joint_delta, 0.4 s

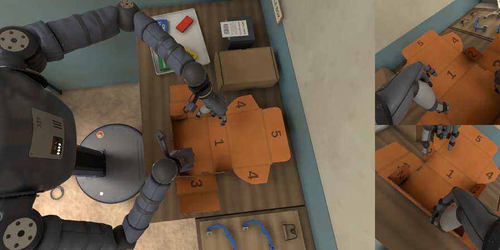R joints 30 20 -37 116 35 -101 44, 447 -61 61, -33 16 -93, 94 19 -30, 0, tips 17 29 123, 21 42 122, 6 41 122, -10 43 56, -22 42 51. L joints 69 33 -73 92 66 -60 42, 586 44 113, -19 -26 -95, -93 36 9, 53, tips 15 0 125, 15 -93 125, 6 -43 75, -10 -40 66, -21 -40 60. Torso joints 698. Base. Camera 474 -149 902, 3 23 -97, 99 -12 0

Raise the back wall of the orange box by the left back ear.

R496499496495498505499500t501528489i498493496m499494496r500500500l501499501 L507501513441620522224501t500500500i500499500m500500500r500500500l500500500 B500500500
